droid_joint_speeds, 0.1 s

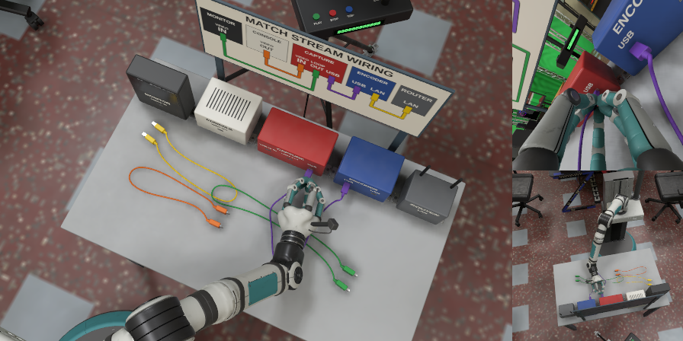R joints 35 64 80 123 55 51, 798 -303 53, 96 17 -21, -25 31 -92, 7, tips 0 -11 144, 9 -3 143, 6 8 143, -6 11 145, -11 -7 145. Torso joints 664. Base. Camera 394 -352 1403, 27 13 -95, 43 -90 0

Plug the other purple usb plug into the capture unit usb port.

[0.00, 0.00, 0.00, 0.00, 0.00, 0.00, 0.91, 0.000, 0.000, 0.000, 0.000, 0.000, 0.000, 0.000, 0.000, 0.000, 0.000, 0.000, 0.000, 0.000, 0.000, 0.000, 0.000, 0.000, 0.000, 0.00]
